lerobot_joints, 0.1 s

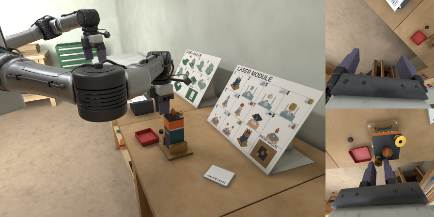R joints 60 84 -62 110 86 -89 -130, 412 -497 178, 0 0 -100, -43 -90 0, 22. L joints 103 6 -85 94 103 -95 89, 441 -80 330, 0 0 -100, 0 -100 0, 94. Torso joints 362. Base. Camera -128 -963 495, 69 60 -40, 63 -77 -6
{"right_j1.pos": 59.5, "right_j2.pos": 84.3, "right_j3.pos": -62.0, "right_j4.pos": 109.8, "right_j5.pos": 86.3, "right_j6.pos": -88.7, "right_j7.pos": -129.8, "right_grip.pos": 23, "left_j1.pos": 102.8, "left_j2.pos": 6.0, "left_j3.pos": -85.0, "left_j4.pos": 93.9, "left_j5.pos": 103.2, "left_j6.pos": -95.3, "left_j7.pos": 89.1, "left_grip.pos": 100, "t1.pos": 362.3, "forward.pos": 0.0, "left.pos": 0.0, "turn_left.pos": 0.0}

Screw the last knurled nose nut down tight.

{"right_j1.pos": 59.2, "right_j2.pos": 84.6, "right_j3.pos": -61.7, "right_j4.pos": 109.6, "right_j5.pos": 86.7, "right_j6.pos": -88.6, "right_j7.pos": -139.7, "right_grip.pos": 9, "left_j1.pos": 102.8, "left_j2.pos": 6.0, "left_j3.pos": -85.0, "left_j4.pos": 93.9, "left_j5.pos": 103.2, "left_j6.pos": -95.3, "left_j7.pos": 89.1, "left_grip.pos": 100, "t1.pos": 362.3, "forward.pos": 0.0, "left.pos": 0.0, "turn_left.pos": 0.0}
